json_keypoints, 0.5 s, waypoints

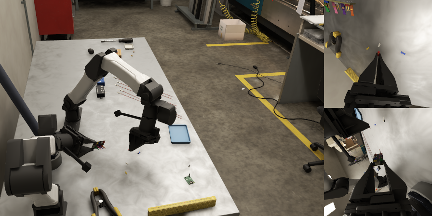R 174 -44 109, 56 69 -46, -40 -26 -88, 29. L 315 -10 63, -24 -31 -92, 61 69 -39, 4. Camera 275 -1005 865, 13 84 -53, 99 -12 5
{"right": {"points": [107.2, -127.3, 164.1, 184.1, -38.0, 130.7, 164.5, -50.6, 87.8]}, "left": {"points": [344.4, 27.4, 173.4, 322.4, -1.4, 58.4, 307.6, -18.2, 68.0]}}

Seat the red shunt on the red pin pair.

{"right": {"points": [107.1, -127.2, 164.1, 182.1, -39.2, 126.4, 166.6, -49.2, 92.3]}, "left": {"points": [282.4, 17.7, 196.0, 249.8, -13.6, 84.4, 237.8, -28.4, 94.1]}}
